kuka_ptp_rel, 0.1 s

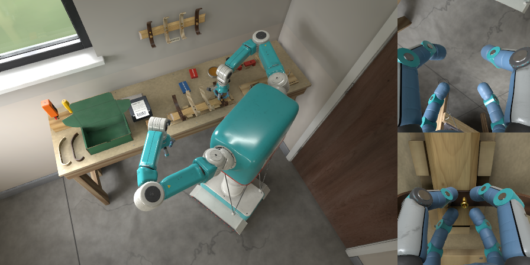R joints 74 61 -75 133 -97 83 -20, 327 -199 43, 0 0 -100, 29 -96 0, 24, tips 0 -18 123, 19 0 123, 0 19 123, -18 0 123. L joints 93 98 -70 136 -65 90 -56, 295 330 205, 0 0 -100, -42 -91 0, 56, tips 0 34 123, 35 0 123, 0 -35 123, -34 0 123. Torso joints 429. Base. Camera -170 663 1363, 29 -38 -88, -78 -62 1

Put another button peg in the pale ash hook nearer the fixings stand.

R: PTP_REL {A1 0.37, A2 0.29, A3 0.38, A4 0.14, A5 0.69, A6 0.23, A7 -0.10}
R: GRIP(23.7)
L: GRIP(55.6)
